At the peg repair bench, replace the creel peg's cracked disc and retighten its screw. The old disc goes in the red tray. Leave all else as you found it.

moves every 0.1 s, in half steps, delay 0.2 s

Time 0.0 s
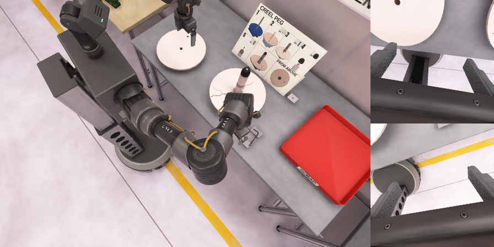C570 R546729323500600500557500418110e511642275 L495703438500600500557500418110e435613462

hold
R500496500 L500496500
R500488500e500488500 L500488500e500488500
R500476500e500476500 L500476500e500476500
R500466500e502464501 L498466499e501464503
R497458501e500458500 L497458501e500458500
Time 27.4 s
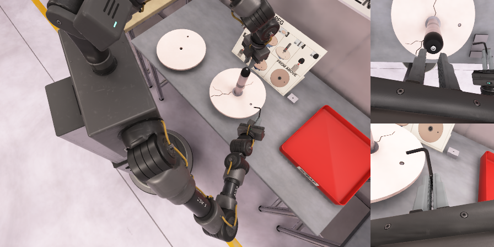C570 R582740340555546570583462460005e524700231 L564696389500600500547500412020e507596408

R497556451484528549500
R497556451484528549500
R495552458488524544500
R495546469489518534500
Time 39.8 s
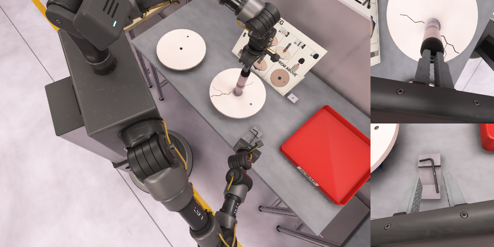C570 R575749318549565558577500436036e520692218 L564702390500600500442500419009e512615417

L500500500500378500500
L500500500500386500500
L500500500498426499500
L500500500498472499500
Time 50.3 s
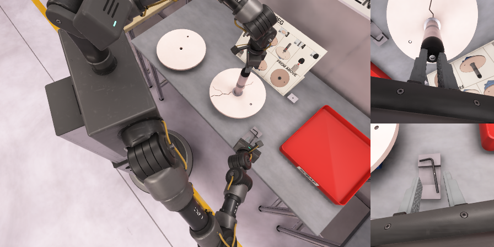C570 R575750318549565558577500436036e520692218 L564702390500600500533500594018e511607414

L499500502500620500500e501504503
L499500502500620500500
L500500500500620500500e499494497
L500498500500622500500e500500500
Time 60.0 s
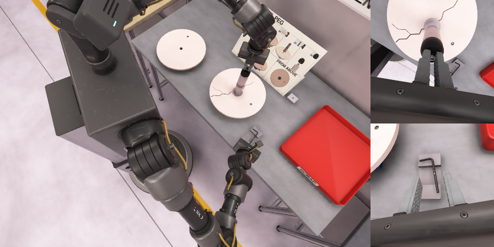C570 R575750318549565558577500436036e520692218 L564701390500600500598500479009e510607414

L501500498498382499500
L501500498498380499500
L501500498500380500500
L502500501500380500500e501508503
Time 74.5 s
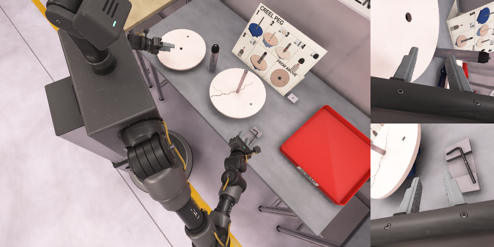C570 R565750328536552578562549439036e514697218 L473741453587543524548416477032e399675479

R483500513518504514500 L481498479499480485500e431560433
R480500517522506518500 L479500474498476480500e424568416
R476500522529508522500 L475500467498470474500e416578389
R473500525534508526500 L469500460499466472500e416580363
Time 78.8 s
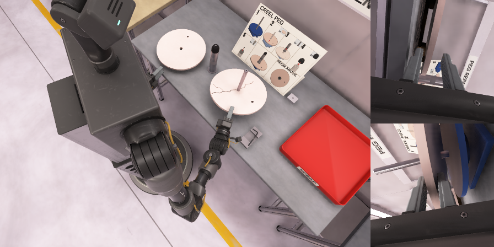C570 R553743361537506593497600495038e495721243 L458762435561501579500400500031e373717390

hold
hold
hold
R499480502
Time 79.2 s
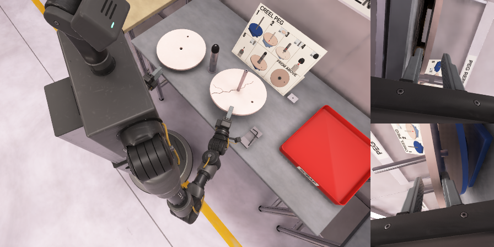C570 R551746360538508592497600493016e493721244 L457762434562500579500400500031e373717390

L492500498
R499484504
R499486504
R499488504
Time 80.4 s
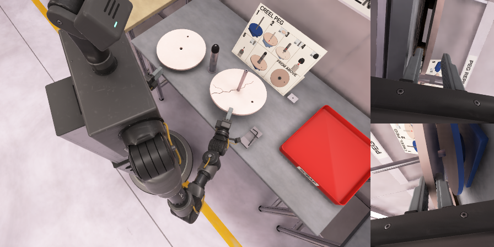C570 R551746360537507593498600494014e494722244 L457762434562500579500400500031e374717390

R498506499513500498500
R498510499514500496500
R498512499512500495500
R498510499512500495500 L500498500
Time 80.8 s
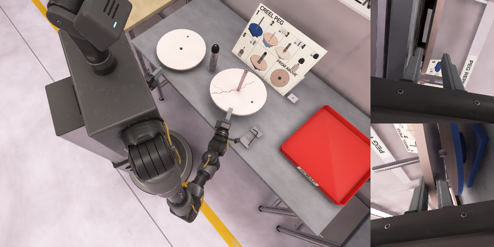C570 R551747360537501593499600499014e493722246 L457762434562500579500400500031e374717390

R498510499512500495500
R498506499512500495500
R498506499512500495500
R500502500510500495500
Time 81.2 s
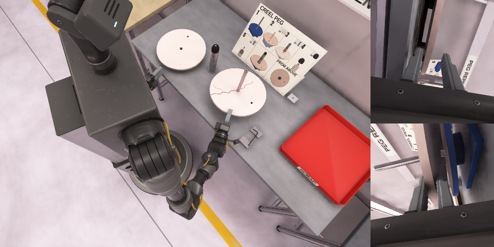C570 R551750360537495593502600505015e492724248 L457762434562500579500400500031e374717390

R500500500509500497500
R500502500
R497506501
R497504501
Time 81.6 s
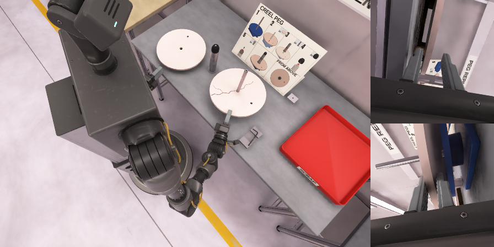C570 R551752360537491592503600509015e492724250 L457762434562500579500400500031e374717390

hold
R500498500
hold
R500498500504500499500
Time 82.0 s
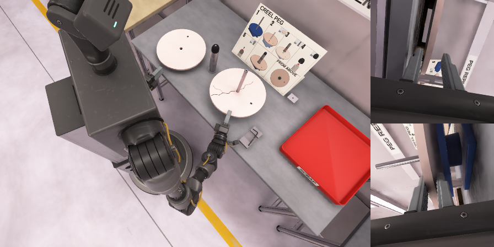C570 R551753360537489592503599510015e491724251 L457762434562500579500400500031e374717390

hold
R500498500503500499523
R500496500501500498500
hold
hold
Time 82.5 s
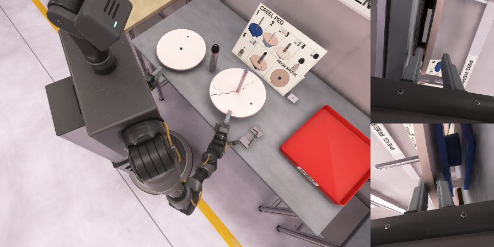C570 R551753360537489592503599510015e492724251 L457762434562500579500400500031e374717390

hold
hold
R501502503500500500500
R503506505495500503500
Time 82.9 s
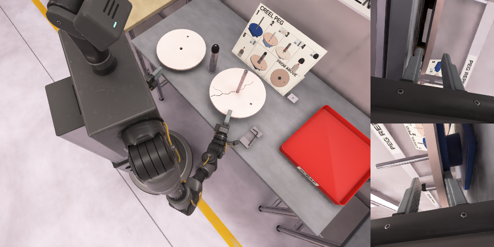C570 R551753360537489592504599511038e492724251 L457762434562500579500400500031e374717390

R506508508490500505500
R506510508488500505500
R506508506491500503500
L500500500
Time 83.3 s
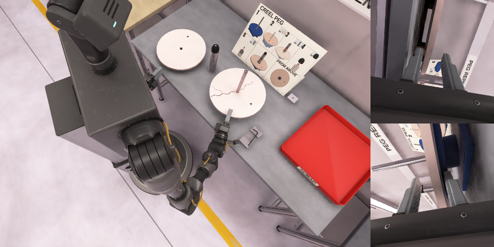C570 R552754361537495593502600505038e493724251 L457762434562500579500400500031e374717390

R500502500
hold
hold
hold
hold
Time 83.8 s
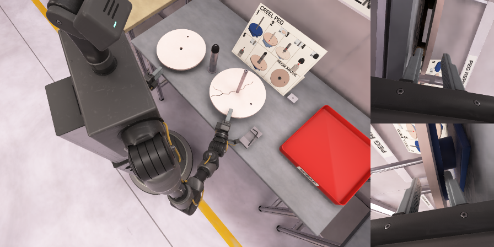C570 R552755362537497593501600503038e493724251 L457762434562500579500400500031e374717390

R502502501
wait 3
R500498500500500500462
hold
R500500500
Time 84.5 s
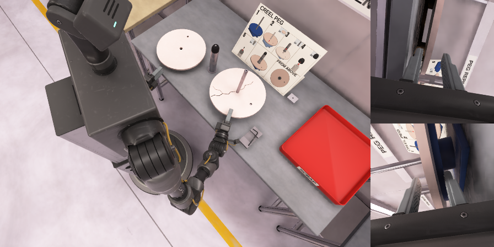C570 R553755362537497593501600503038e493724252 L457762434562500579500400500031e374717390

hold
hold
hold
hold
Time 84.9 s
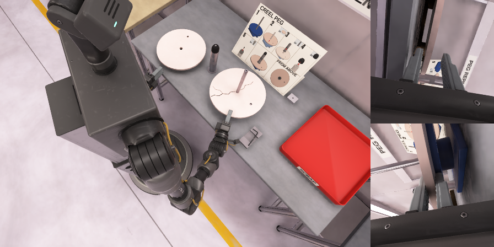C570 R553756362537498593500600502012e493724251 L457762434562500579500400500031e374717390

hold
hold
hold
R497492501
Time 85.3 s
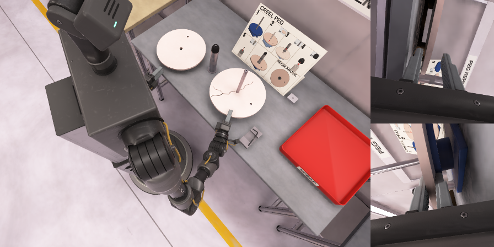C570 R553756362537499593500600501012e493724251 L457762434562500579500400500031e374717390

hold
R498492499
hold
hold
R500490500
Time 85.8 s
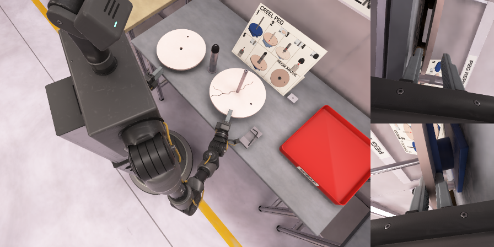C570 R552755362538500593500600500012e493724251 L457762434562500579500400500031e374717390

R499482502508500496500
R497470501509500497500
R498458499509500497500
R498448499
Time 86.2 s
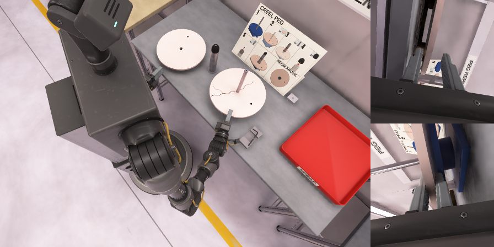C570 R553754362538500593500600500013e493724250 L457762434562500579500400500031e374717390

R500442500
R500438500e507494485
R498428499e509492484
R498412499
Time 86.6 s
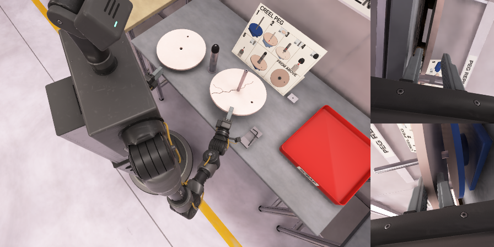C570 R553746362538501593499600500016e493723246 L457762434562500579500400500031e373717390

R495500496503500497500
R489496494501500498500
hold
hold
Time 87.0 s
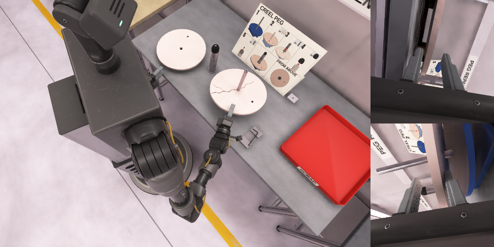C570 R553745362538505592498600496019e494722245 L457762434562500579500400500031e373717390

hold
R496480501
R496482501
R496484501
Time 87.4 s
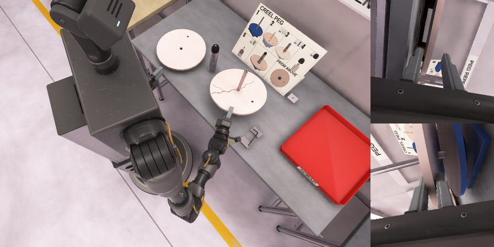C570 R552745361538508592497600493014e493722244 L458762434562500579500400500031e374717390

R496486501
R496488501
R496490501
R496492501
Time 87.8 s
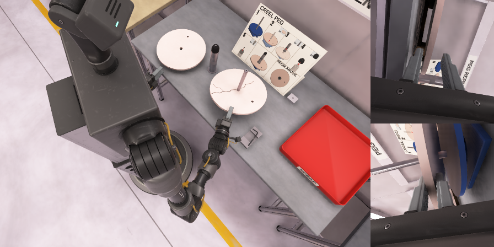C570 R552745361538507592498600493014e493722245 L457762434562500579500400500031e374717390

R496494501
R497496501
R497498501
R497498501508500501500
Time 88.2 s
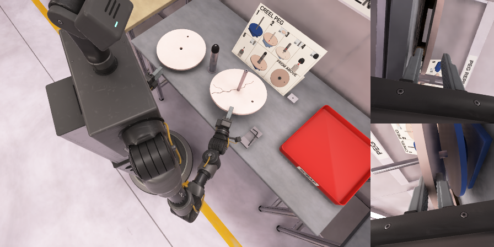C570 R552745361538506592498600494015e493722245 L457762434562500579500400500031e374717390

R497500501509498499500
R498504499511498497500
R496508499513498498500
R496510499515498499500
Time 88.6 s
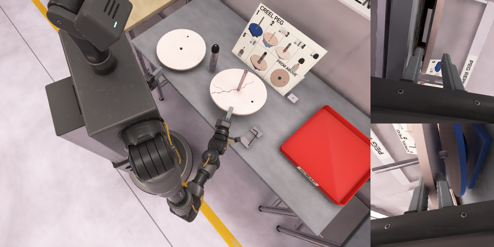C570 R552746361538504592499600496015e493722246 L457762434562500579500400500031e374717390

R498510499516498497500
R496510499516500495500
R496510499515500492500
R496508499515500494500
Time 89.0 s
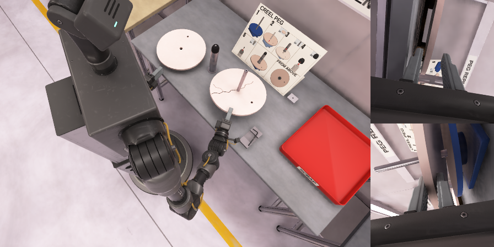C570 R552748361537496593500600504016e492724248 L457762434562500579500400500031e374717390

R496506499514498496500
R496504499512498495500
R498502499510498495500
R498502499
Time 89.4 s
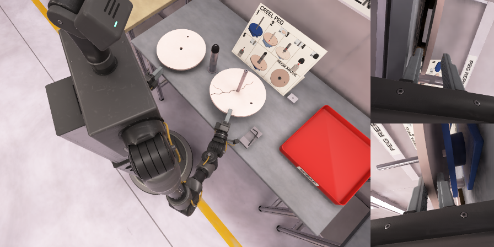C570 R551751361537489592503599511016e491725251 L457762434562500579500400500031e374717390

R498504499
R497504501
R497502501504500499500
hold
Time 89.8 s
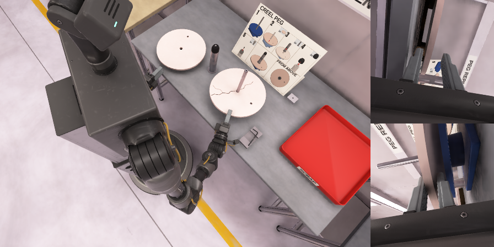C570 R551753361537486592504599513017e492725253 L457762434562500579500400500031e374717390

hold
R498498499504500499522
hold
hold
R498500499
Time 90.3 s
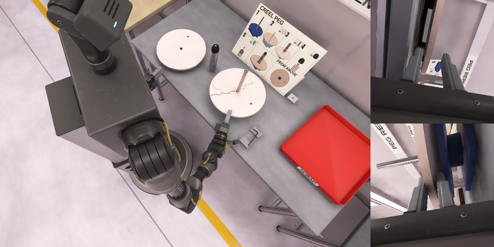C570 R551753361537486592504599513026e492725253 L457762434562500579500400500031e374717390

hold
hold
R499502502499500502500
R501506503494500504500
R505510504490500505500
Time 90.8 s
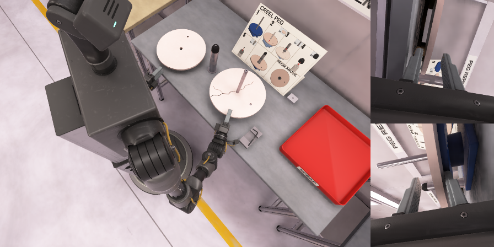C570 R551753361537487592504599513038e492725253 L457762434562500579500400500031e374717390

R507512504487500506500
R505508504488500505500
hold
R500500500497500501500
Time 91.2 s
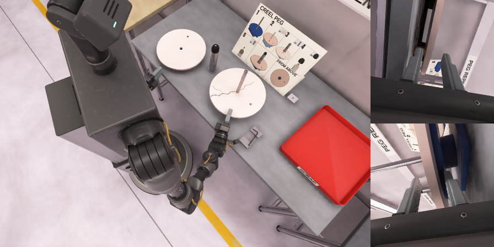C570 R552755362537496593500600504038e493724252 L457762434562500579500400500031e374717390

hold
hold
R500500500500500500462
hold
